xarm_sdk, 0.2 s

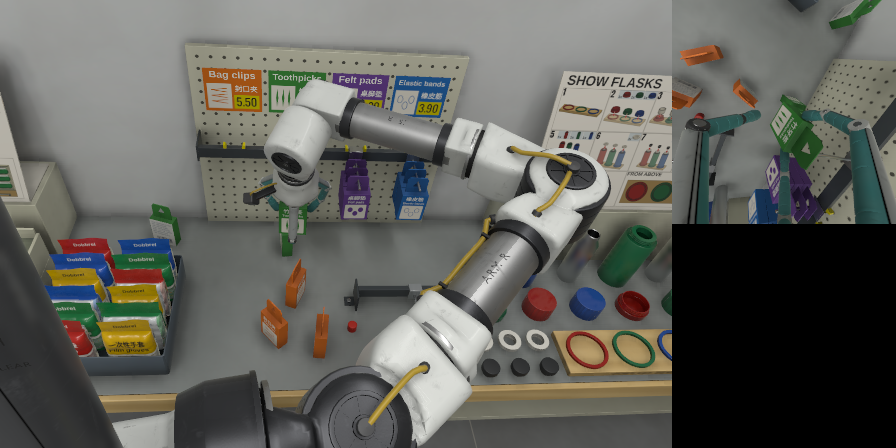R 549 -246 210, 40 -8 -92, 89 -20 40, 68, tips 0 -47 200, 35 17 200, -30 18 200. Base. Camera -147 -108 925, 66 -21 -72, -22 -97 9
arm.set_servo_cartesian([549.0, -245.5, 210.0, 156.3, -0.5, 77.6])
arm.set_gripper_position(330)
arm.move_thumb(0.0, -46.8, 199.8)
arm.move_index(35.3, 17.3, 200.1)
arm.move_middle(-29.5, 18.5, 200.2)
base.move(0.0, 0.0, 0.0)

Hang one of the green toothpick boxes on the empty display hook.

arm.set_servo_cartesian([546.7, -251.0, 210.8, 155.3, 0.1, 80.8])
arm.set_gripper_position(259)
arm.move_thumb(0.0, -46.7, 199.8)
arm.move_index(29.0, 16.4, 199.5)
arm.move_middle(-22.4, 17.5, 199.2)
base.move(-0.1, -0.1, 0.0)
